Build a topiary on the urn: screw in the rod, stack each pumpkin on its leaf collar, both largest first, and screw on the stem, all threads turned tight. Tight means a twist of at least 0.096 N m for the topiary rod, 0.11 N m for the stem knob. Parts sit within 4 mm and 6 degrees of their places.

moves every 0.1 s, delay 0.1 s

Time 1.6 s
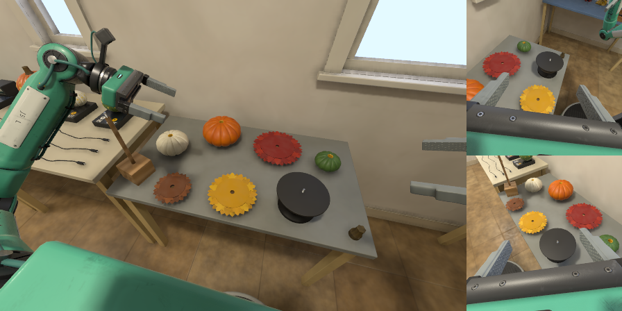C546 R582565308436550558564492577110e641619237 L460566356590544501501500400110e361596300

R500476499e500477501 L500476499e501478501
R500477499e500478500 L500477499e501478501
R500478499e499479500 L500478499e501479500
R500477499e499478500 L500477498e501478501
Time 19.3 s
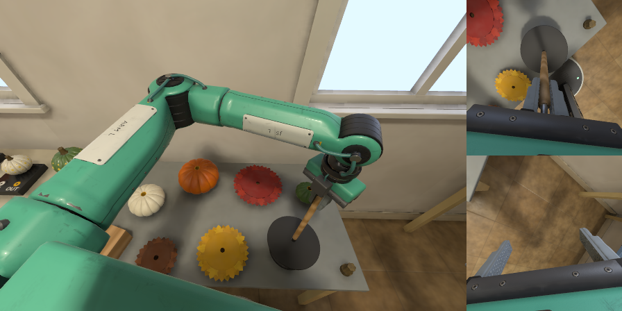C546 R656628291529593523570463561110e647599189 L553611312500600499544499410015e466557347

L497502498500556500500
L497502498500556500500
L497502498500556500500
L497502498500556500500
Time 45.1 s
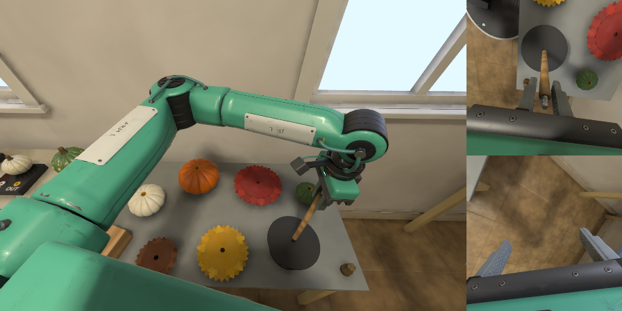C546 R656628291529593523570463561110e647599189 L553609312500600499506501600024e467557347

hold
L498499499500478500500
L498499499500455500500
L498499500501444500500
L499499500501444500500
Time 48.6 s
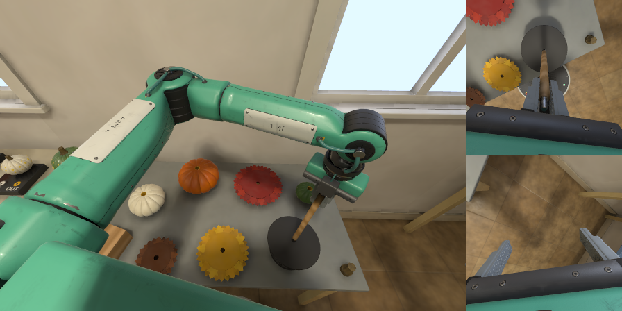C546 R656628291529593523570463561110e647599189 L553609312500600499574499433015e467553347

L500499499500555500500
L499499499500557500500
L499499499500557500500
L499499499500557500500
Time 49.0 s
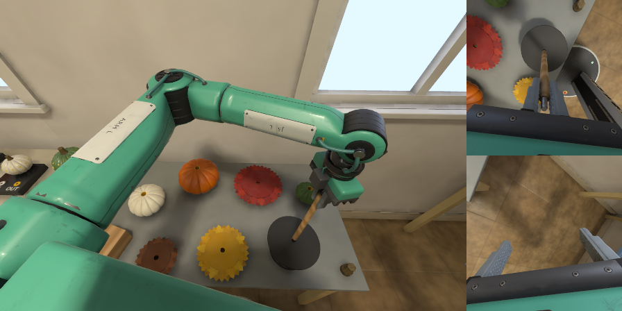C546 R656628291529593523570463561110e647599189 L553609312500600499506499400015e467554347

L499499499500556500500
L499499499500557500500
L499499499500557500500
L499499499500557500500
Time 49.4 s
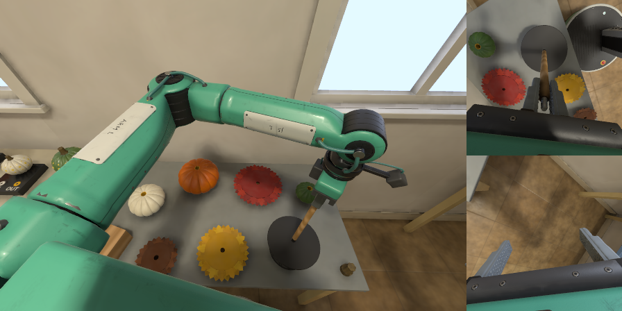C546 R656628291529593523570463561110e647599189 L553609312500600499432499427015e467555347

L499499499500556500500
L499499499500557500500
L500499500500557500500
L500499500500557500500
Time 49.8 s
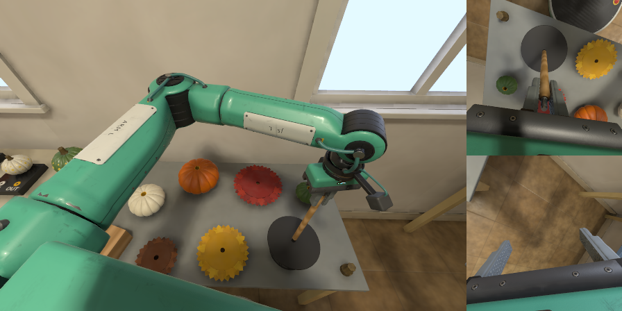C546 R656628291529593523570463561110e647599189 L553609312500600499400500500015e467556347

L500499500500556500500
L500499500500557500500
L500499500500557500500
L500499499500557500500
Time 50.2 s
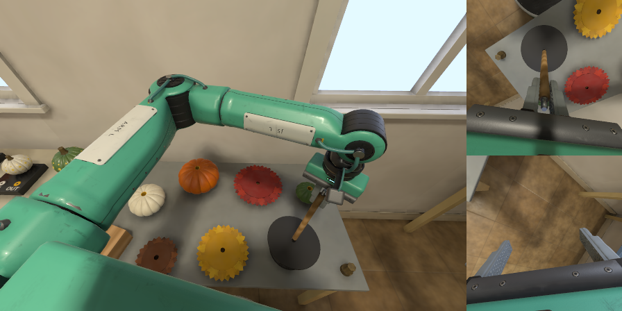C546 R656628291529593523570463561110e647599189 L553609312500600499431501572015e467557347

L500499499500558500500
L499499499500554500500
L498499499500534500500
L498499499500514500500
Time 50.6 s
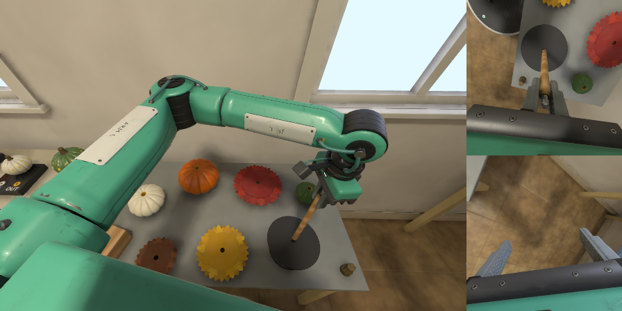C546 R656628291529593523570463561110e647599189 L553609312500600499501501600015e467558347

hold
hold
L498499499500500499512
hold
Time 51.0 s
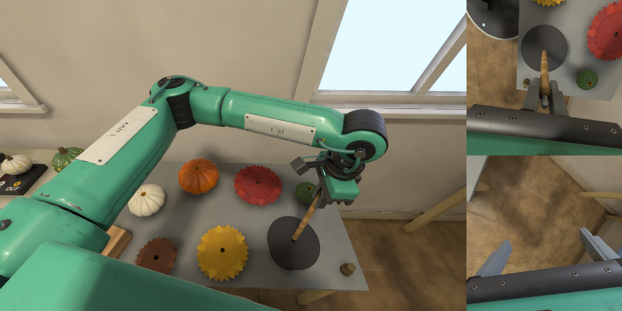C546 R656628291529593523570463561110e647599189 L553609312500600499506501600017e467558347

hold
hold
L499499499501496500500
L499499499501477500500
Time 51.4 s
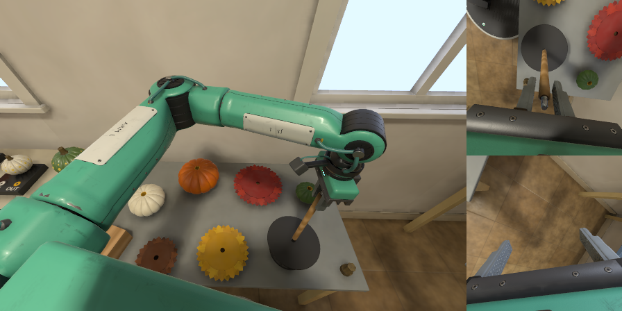C546 R656628291529593523570463561110e647599189 L553609312500600499505501600027e466558347

L499498499500456500500
L499497499499445500500
L498497500500443500500
L498497500500442500500
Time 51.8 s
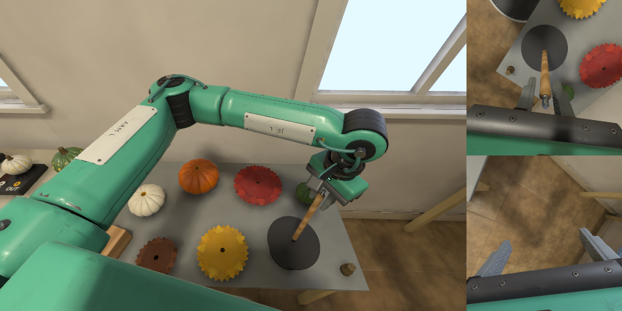C546 R656628291529593523570463561110e647599189 L553608312500600499447501585027e467557347

L499497499500442500500
L499497499500442500500
L499496499500446500500
L498487499500465500500
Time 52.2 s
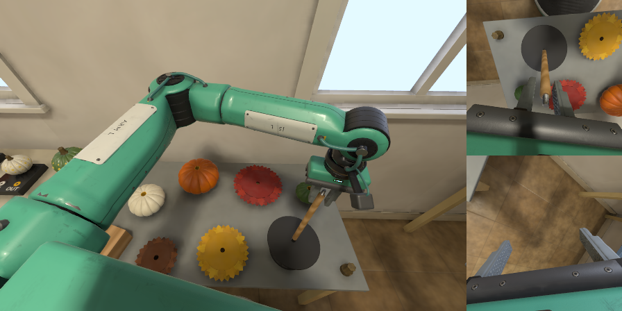C546 R656628291529593523570463561110e647599189 L553608312499600499402499518027e467556347

L498475499
L498461499
R497500501 L498455500500499499500
R488505509499498501500 L493467506500496499500
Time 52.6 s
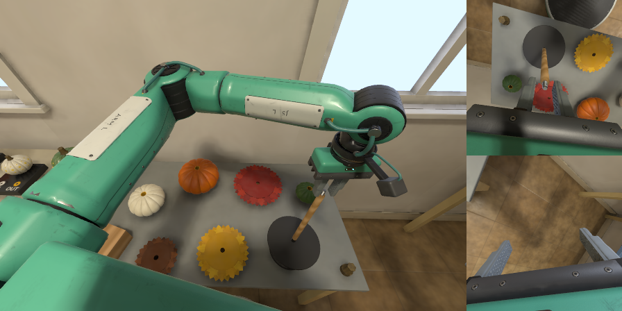C546 R656628291529593523570463561110e647599189 L553596312500600499400499497027e467550347

R479510518498496502500 L487488516500492499500
R472514526497495502500e513490531 L482511524500489499500
R468517529496494503500e508504536 L479527528499487498500
R465520531496493504500e499522542 L478535529499486498500
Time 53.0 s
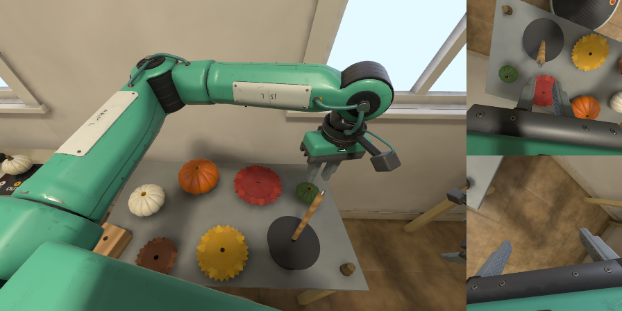C546 R647633300526594521568467566110e651595197 L548594320501600499401501484027e460548348

R463520532497493504489e491535544 L478537529499485498540
R462520534497492504500e486539546 L478537529500485498540
R462520534497492505500e483536547 L477537530500485498540
R461521535497492505500e480533546 L477538531499485499540
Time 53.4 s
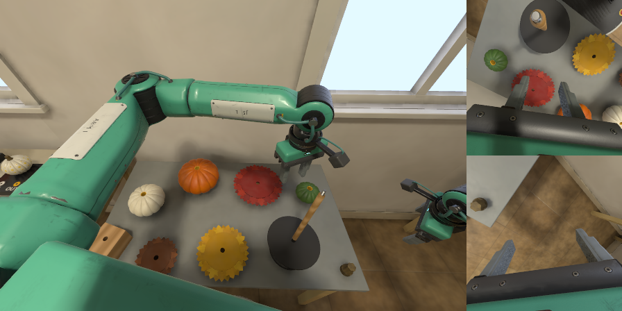C546 R632642314518597518562475575099e649607214 L540609332504600498407503464059e447557350

R461521534497493504500e478530544 L477538531499485499532
R462520534497493504500e477526543 L478537530499485498500
R462520534497492504500e481517542 L478537530499485498500
R462520534498492504500e486507540 L477537530499485498500
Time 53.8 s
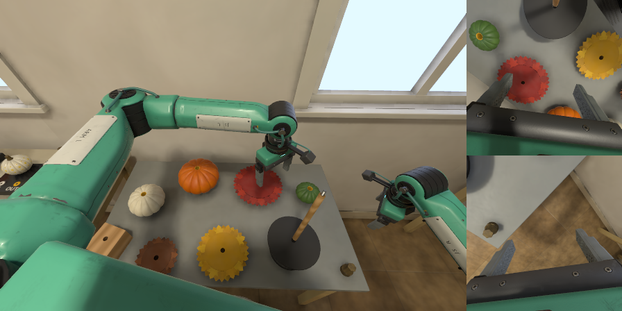C546 R616651329510598514555482582099e640619232 L531626345507600497417504444099e435566350

R463520534498493505500 L477537530499486498500
R463520534498493505500 L478537531499485498500
R462520534498492505500 L478538531498485498500
R462520534498492505500 L478537531498485498500
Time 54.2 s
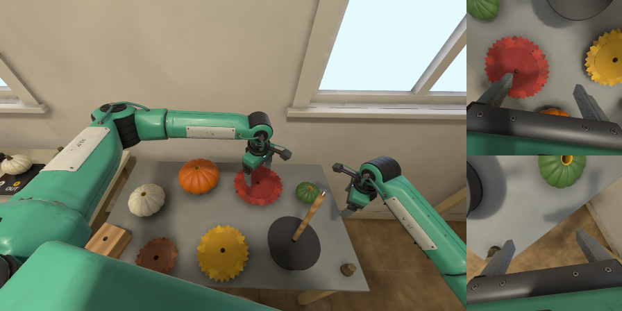C546 R601660343503599511546489588099e633623249 L522642358510599497431505427099e425575348

R462520534499492505500 L477538530499485498500
R462520534499492505500e467508536 L477537530499485499500
R462520534499493505500e466506535 L478537530498485499500
R462520535499493505500e465503536 L478537530498485498500
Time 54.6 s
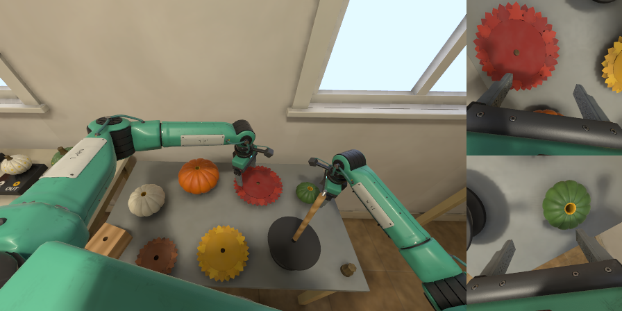C546 R585669358494600508536495593099e621627264 L513658372512599497449503414099e419583345

R463520534499492504500e465500536 L478537530498486498500
R463519533499492505500 L479536530498486498500
R464519532500493505500 L480535529498486498500
R470516528500494504500 L483531524499487499500
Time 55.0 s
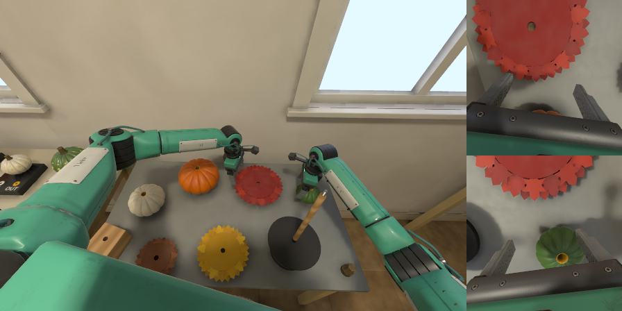C546 R569678372487599505525499597099e607627278 L504674384516599496468501405099e418591342

R477512521500495503500 L487523518499490499500
R487506511 L493512510
L497504503500498500500
R500499499 L500498499
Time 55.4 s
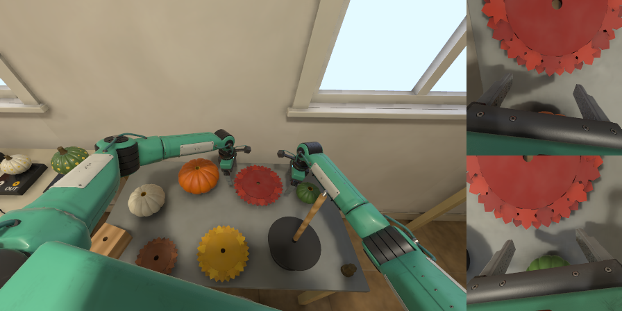C546 R561683379483599503520500598099e596624287 L499683391517598496479499402099e419596340

hold
hold
hold
L501499500
L502498500
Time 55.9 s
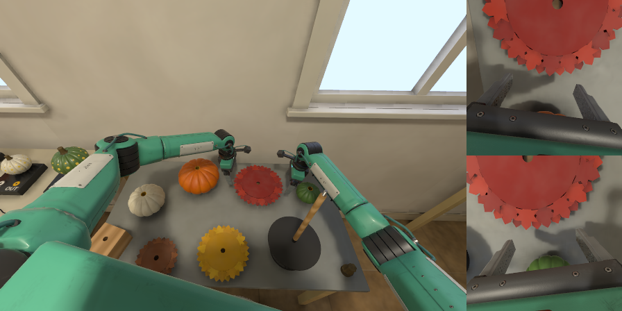C546 R561683380483599504520500598099e596624287 L499683391517598496480499402099e419596340

L502498499
hold
hold
hold
R498507498 L499507498
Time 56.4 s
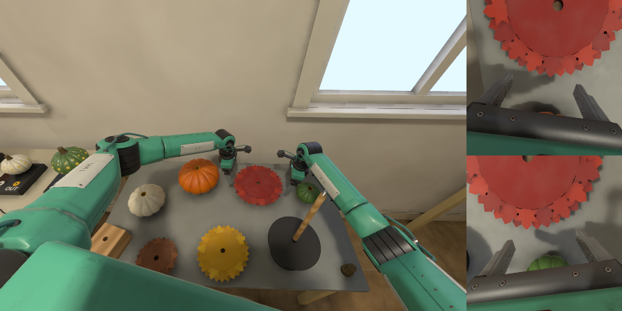C546 R561683380483599504520500598099e596624287 L500683391517598496480500402099e420596341

R496515497 L499516498
R495524497 L500524497
R495526499500500501500 L502527498501500500500
R494523500e483503504 L504524497
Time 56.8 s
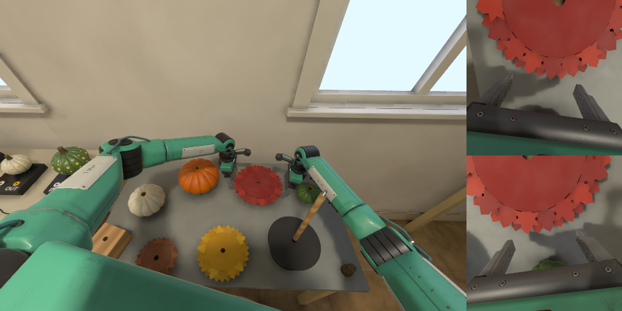C546 R560688379483599504520500598099e594625287 L500689391517598496480499402099e422599340

R492516500500500500500 L507516497
R491508500 L509507497
R491502500 L509502497
R492498501 L508499497
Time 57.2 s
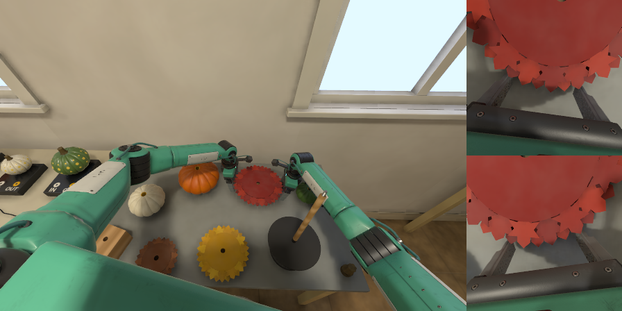C546 R557697379483598503520500598099e589627288 L502697390517598497480500402099e426603339

R492498501 L509499496
R493498502
hold
hold
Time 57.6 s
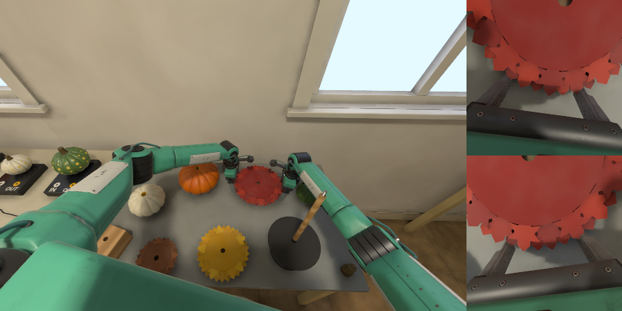C546 R556697379484599502519501598100e588627289 L503697391516599498482501402100e428603339

R494494502 L506494495
R495487501 L506487495
R496468498 L506469492
R497451493 L506453487
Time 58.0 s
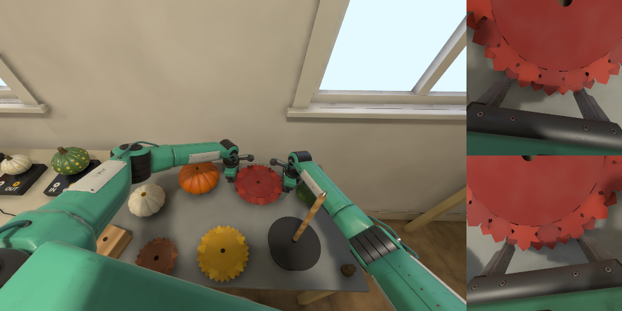C546 R556694379484599502519501598100e589626288 L503694390516599498482501402100e427602339

R498444485e520500491 L507445478
R499445477e521502488 L508446470499502499500
R499446472e521502487 L508447466
R499447471e519499488 L508448466e485476504
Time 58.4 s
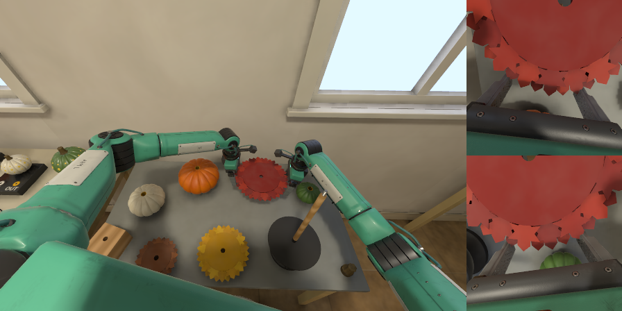C546 R557673372484599503519500598100e599626284 L504673383516599498482501402100e417593341

R500447471e519496491 L508448465
R500447471e527485495 L508447465
R500446472501501501500e536472501 L508447467
R499445476e538461505 L508446470
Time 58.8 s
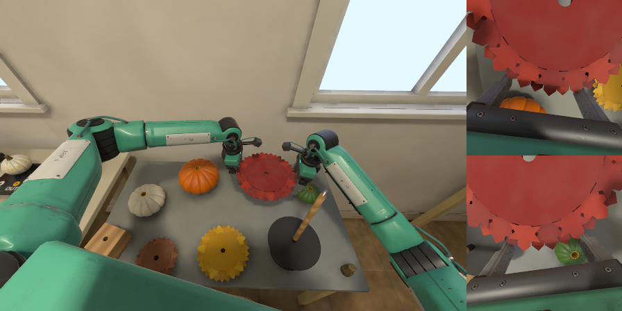C546 R558652360484599503519500598100e609624279 L505652371516599498482501402100e410583342

R500444479500501501500e535455509 L508445474
R500442483e532449511 L508442478499503499500
R500441488e528445512 L509441483
R500439492e524441512 L509440487
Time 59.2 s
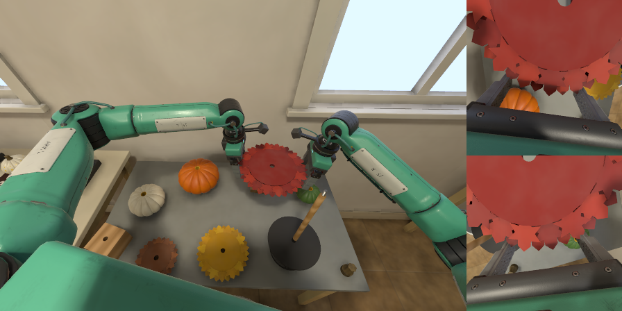C546 R560630352484599503519500598100e625606281 L507630363516599498482501402100e407573343

R500439494e519441511 L509440490
R500441494e514446508 L509441490
R503443488e514452501 L512443483
R507446479e516458493 L515447474
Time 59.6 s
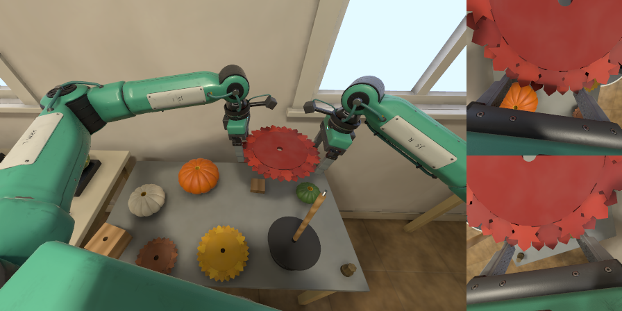C546 R562606349484599503519500598100e634583285 L509606361516599498482501402100e408562345

R511459466e522465481 L520459461
R515472456 L523471451
R517485449 L525485444
R517493447 L525493443
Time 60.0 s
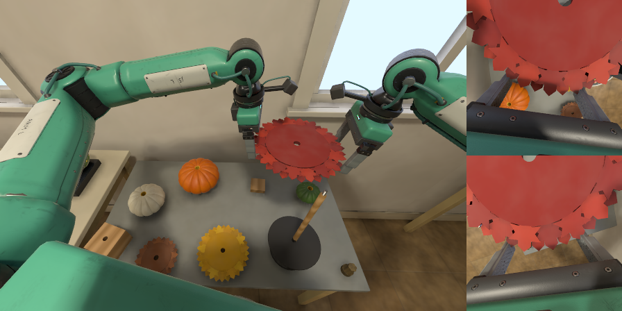C546 R569591335484599503519500598100e643568277 L516591346516599498483501402100e414553347

R517498446 L525499442
R515499448 L524499444
R512499457 L520499453e528495504
R507499467 L515498463e524494502
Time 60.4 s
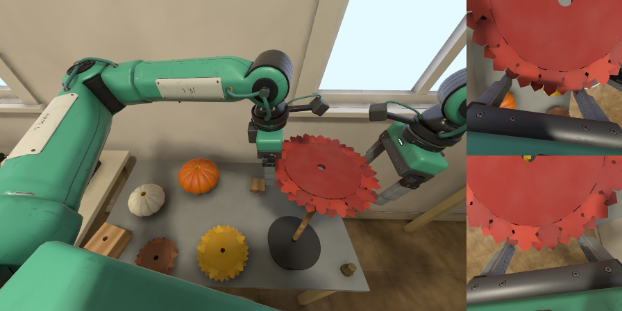C546 R577590314484599503520500598100e653567258 L524590325515599498482501402100e425550349

R501499482 L509499478
L504499490
hold
hold
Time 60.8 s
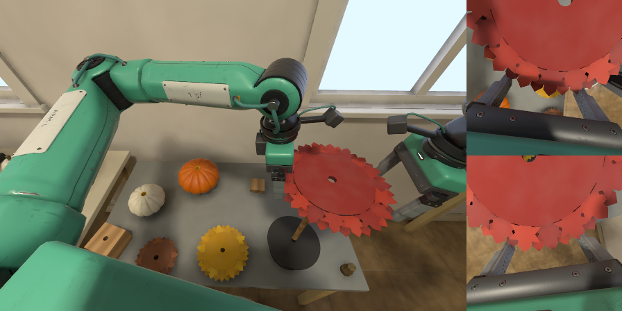C546 R580590307483599503520500598100e656567249 L527591318515599497482500402100e431548350

hold
hold
hold
L503499496500503498500
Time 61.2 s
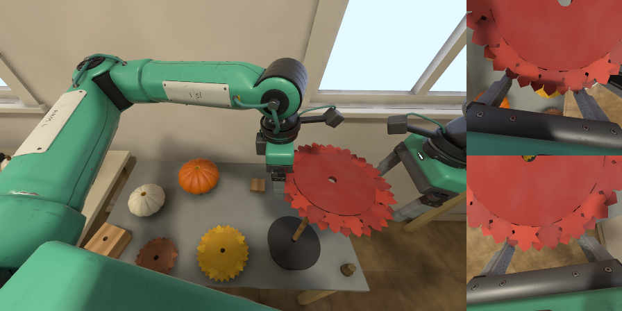C546 R580590307483599503520501598100e656567249 L527591318515599497482500402100e431548350

hold
R494500500 L502500496
R494505500 L502504495
R493510499 L501508495500503499500
R493515499 L501513495
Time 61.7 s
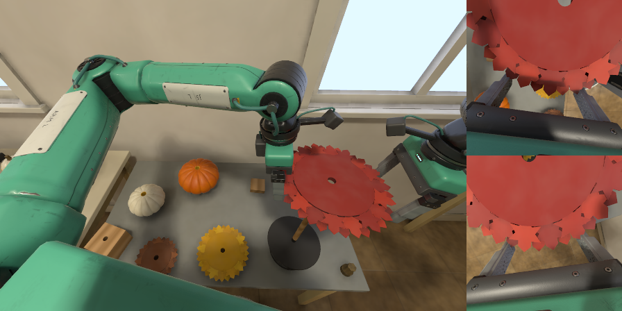C546 R580592307483599503520501598100e657567249 L527592318516599498482500402100e431549349

R493517500 L501516496
R494517500 L501517496
R495516500 L501516496
R495516500 L501516496
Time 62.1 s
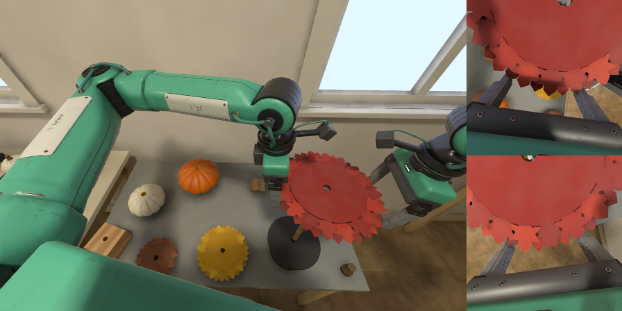C546 R579599307483599503520501598100e657570247 L526599318515599498482500402100e430552350

R496515500 L501515496
R496512500 L501512497
R496509500 L501509497
L501505497
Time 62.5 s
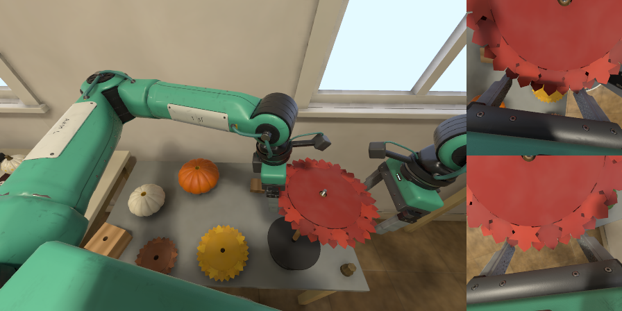C546 R579605307483599503520501598100e657572246 L526605318516599498482500402099e430556350

hold
hold
hold
R495509500 L501509496
R495520500 L501520497
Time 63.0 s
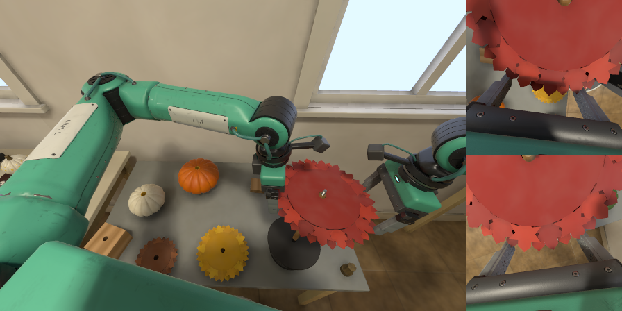C546 R579606307483599503520501598100e657572245 L526606318516599498482501402099e430557350

R496533500 L501532497
R496541501e500512494 L501541497
R496546500 L501546497
R496546500501501501500 L501547497
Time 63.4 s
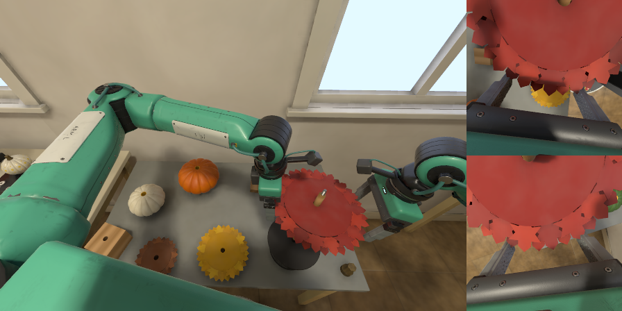C546 R579619307483599503519501598100e657576243 L526618318516599498482500402100e429565350

R496547500 L501547497
R496547500 L501548496e502525496
R496548500 L501549496
R496547501 L502548497
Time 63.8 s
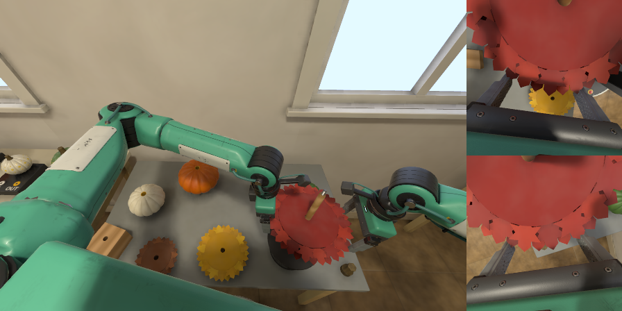C546 R579639307483598503520501598100e656583240 L526638318515599497482500402100e429576349

R496548501 L501548497
R495547501 L501547497
R496547501 L501547497
R496546501 L502546497
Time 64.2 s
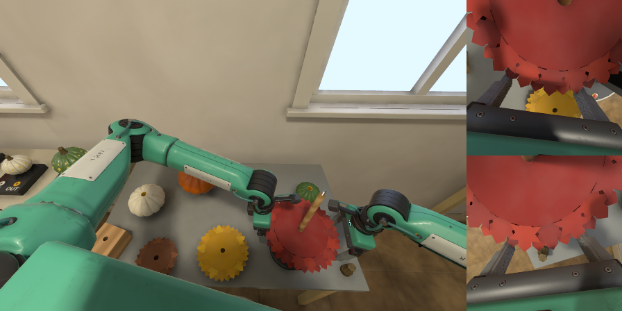C546 R579659307483598503519501598100e654591240 L526659318516599497482500402099e429587346

R496539501 L502539497
R496528501 L501529496
R495517501 L501518496
R496509501 L501510497
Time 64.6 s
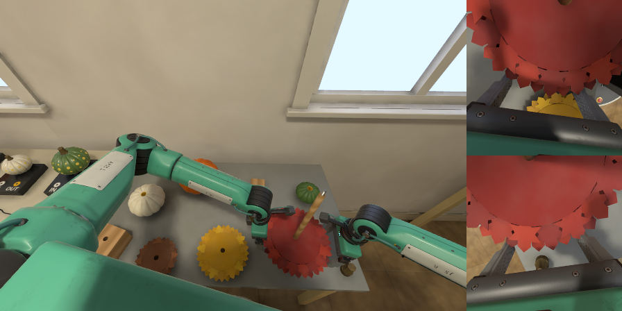C546 R579676306483598503519501598100e651597240 L526675318516599498481500402099e430597343

L502503497
hold
hold
R501499499 L496499498e498495502
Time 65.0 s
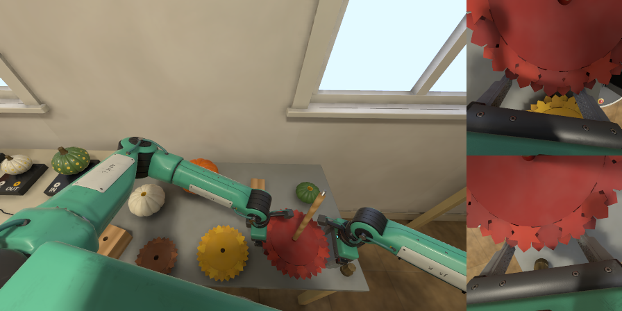C546 R579679306483598503519500598100e651599240 L526678318516599498481501402099e430598342

R507499498 L490499499e493495501
R515498496 L483498502
R518493495 L479494503
R514475496e509481491 L483476502
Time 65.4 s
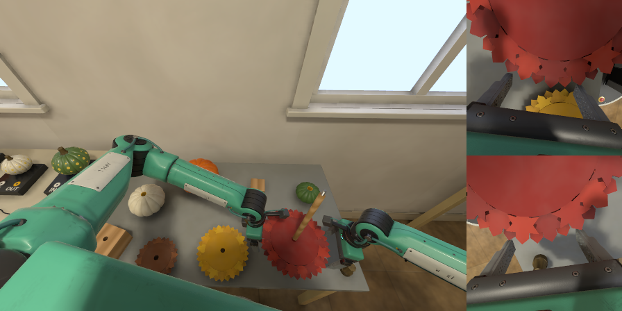C546 R583678306482598503520500598099e652597238 L521678318516599497480501402099e427597342

R507456498e510476494 L490457501
R502446499 L496446500
R500444499 L498444499
R499444499 L499444499
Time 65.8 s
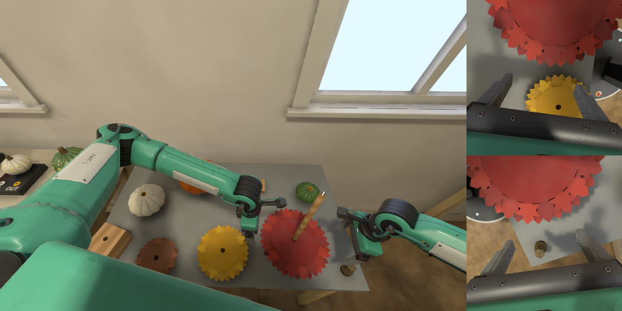C546 R587661305482598504520500598099e656588234 L518660319517599497480501402099e421588344

R499444499 L499445499e501468507
R498444499 L499446499
R499447498 L499449499
R499457498 L499458499
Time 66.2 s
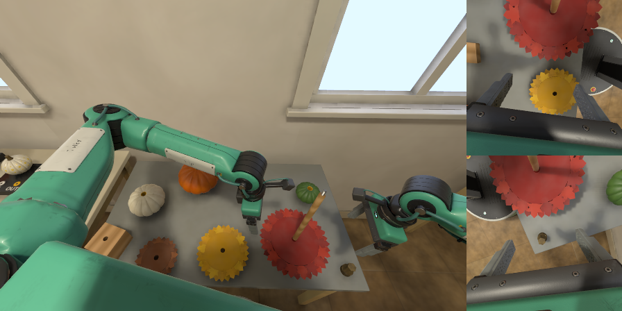C546 R587637305482598504520500598099e658580233 L518638319517599497480501402099e420575347

R498468499 L499468499
R498482500 L499482499
hold
hold
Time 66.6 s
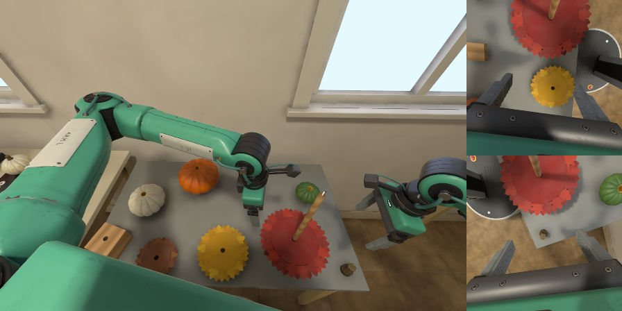C546 R587626305482598504520500598099e659576234 L518627319516599497480500402099e420568348

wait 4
L498500499
hold
hold
R498499499
hold
B499503498
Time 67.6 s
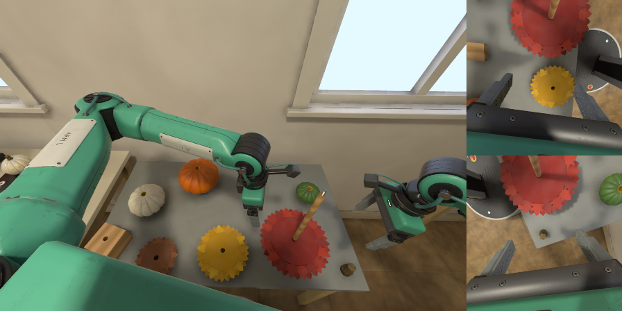C546 R587626305482598504520500598099e659576234 L518627318516599497480500402099e420568348

B495514490
L498499499500500500500 B491528479
B487542468
L494498499 B484551461
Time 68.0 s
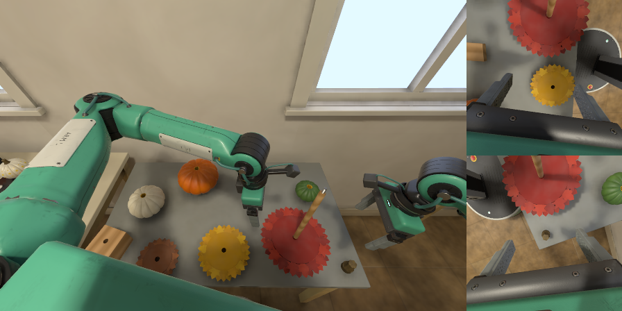C546 R585627305482598503520501598099e656576234 L517627318516599497480500402099e418568348

B482556458
B482556458
B485550463
B487540469
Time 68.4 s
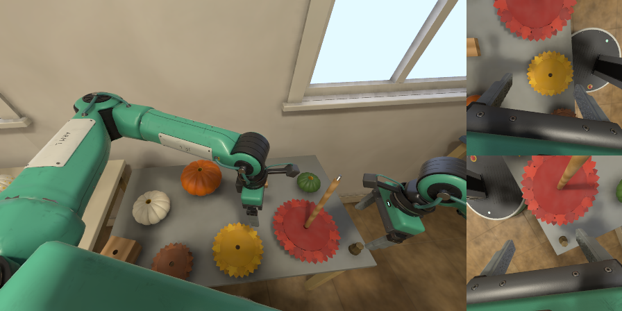C546 R587626305482598504520500598099e660576234 L518627319517599497480500402099e421568349

B491528478
B496512490
hold
hold
